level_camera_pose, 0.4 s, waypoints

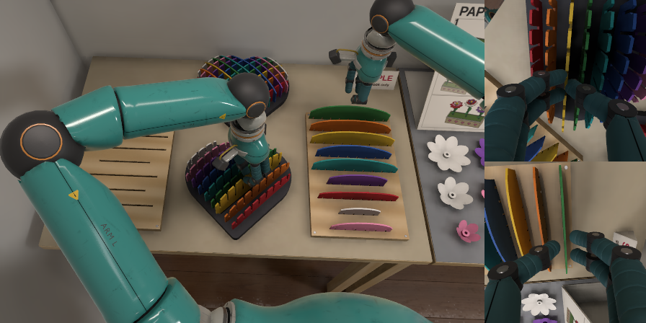R 265 694 539, 1 100 5, 4 -5 100, 10, tips 0 -14 146, 12 13 147, -12 13 147. L 23 722 348, 4 99 -10, -68 10 72, 0, tips 0 8 144, 12 -6 146, -12 -6 146. Base. Camera 819, 1 89 46, 100 -1 0
R566674385501600505504495600010t500500500i500500500m500500500 L506680337504599490432510572000t500500500i500500500m500500500 B500500500

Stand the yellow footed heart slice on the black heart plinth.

R566673385501600505504495600010 L507681337503600491432508573001t500478487i500518490m500519490
